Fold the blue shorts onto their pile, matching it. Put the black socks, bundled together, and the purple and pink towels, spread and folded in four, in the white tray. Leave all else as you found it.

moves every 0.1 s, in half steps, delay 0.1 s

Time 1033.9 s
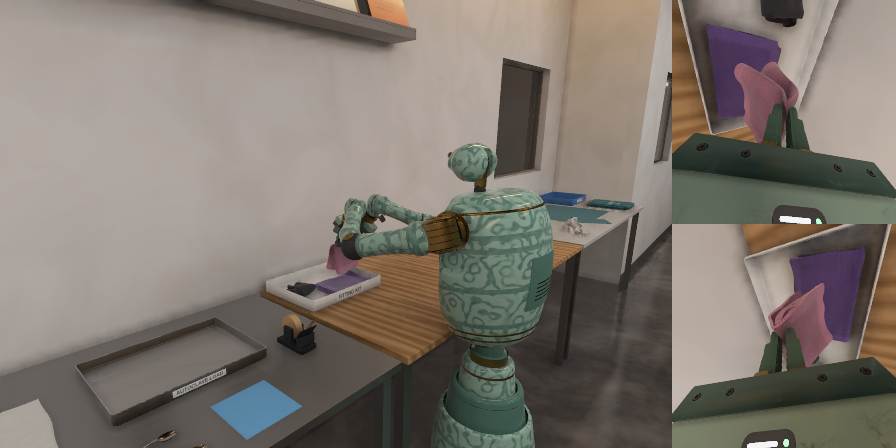C512 R516617713449579534557560445008e612597694 L500617696466579551443439556008e519592599

R458514542516500516500 L458516542514498515500
R458520540516500516500 L460522541514500514500
R459526539516500516500 L460526541516500514500
R459530539516498516500 L460530541516500516500
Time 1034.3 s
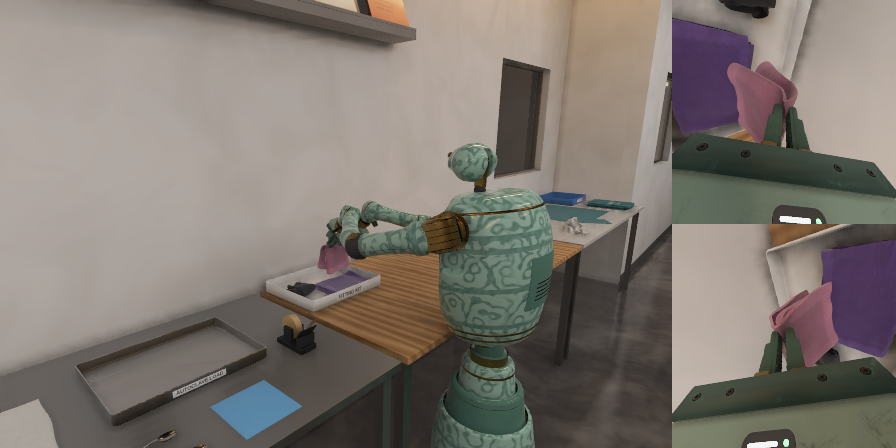C512 R507621722441570541550571451008e609596691 L491621706458570558450429549008e523593603

R460534537514498515500 L461534537514500515500
R468528529511500512500 L470528530512500513500
R481518519507500509500 L481518519510500508500
R491506507 L493508508
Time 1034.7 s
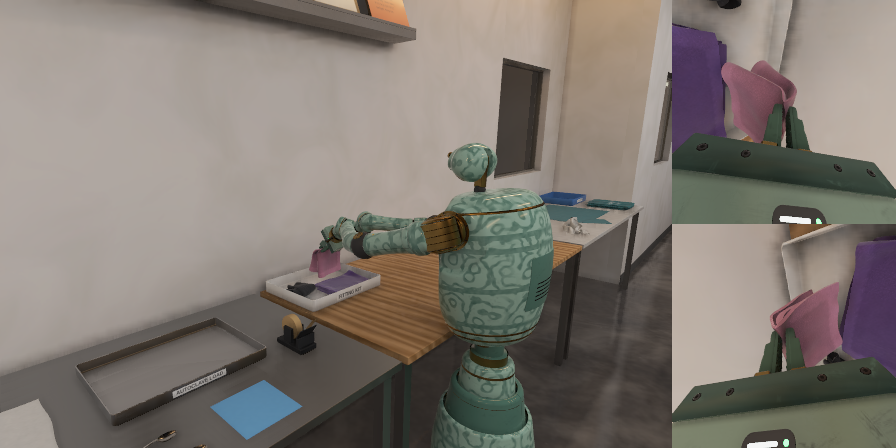C512 R499629730435560547544579458008e605595686 L483628713452560564457420542008e528593608

R497500501503500503500
L500498500501500503500
hold
hold
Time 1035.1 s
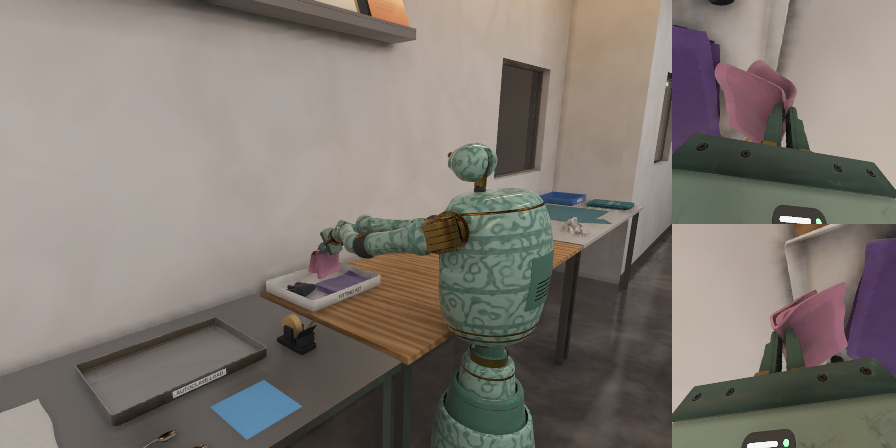C512 R498629730434558548542581459007e605595686 L482629714451558565458419541008e528593608

hold
hold
L502498501
L502496501
